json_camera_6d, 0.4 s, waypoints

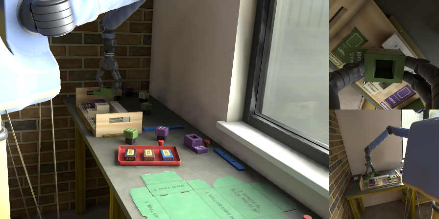R -330 -130 2175, -7 95 29, 93 17 -34, 66, tips 0 -44 176, 15 44 178, -15 44 178. Base. Camera 1518, 6 -96 -28
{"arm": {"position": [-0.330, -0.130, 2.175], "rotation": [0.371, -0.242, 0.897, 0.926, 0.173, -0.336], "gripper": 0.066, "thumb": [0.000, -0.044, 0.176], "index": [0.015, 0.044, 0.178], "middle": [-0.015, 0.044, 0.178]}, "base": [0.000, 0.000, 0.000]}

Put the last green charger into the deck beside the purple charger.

{"arm": {"position": [-0.376, -0.145, 2.209], "rotation": [-0.057, -0.296, 0.954, 0.996, 0.046, 0.074], "gripper": 0.051, "thumb": [0.000, -0.020, 0.171], "index": [0.015, 0.024, 0.174], "middle": [-0.015, 0.025, 0.175]}, "base": [0.000, 0.000, 0.000]}
